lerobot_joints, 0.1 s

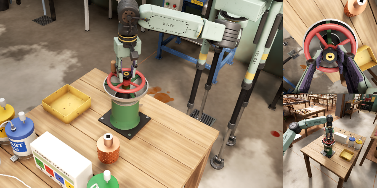R joints -19 117 88 65 66 103 -105, 791 -170 247, 0 0 -100, 83 -56 0, 37. Torso joints 618. Base. Camera 1479 342 902, -63 -41 -66, -58 81 6
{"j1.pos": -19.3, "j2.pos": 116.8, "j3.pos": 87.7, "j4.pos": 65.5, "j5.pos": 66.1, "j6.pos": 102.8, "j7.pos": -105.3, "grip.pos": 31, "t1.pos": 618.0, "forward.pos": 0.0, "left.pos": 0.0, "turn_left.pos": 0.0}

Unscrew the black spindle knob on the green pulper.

{"j1.pos": -18.7, "j2.pos": 118.7, "j3.pos": 90.7, "j4.pos": 64.6, "j5.pos": 63.5, "j6.pos": 101.5, "j7.pos": -130.7, "grip.pos": 0, "t1.pos": 618.1, "forward.pos": 0.0, "left.pos": 0.0, "turn_left.pos": 0.0}
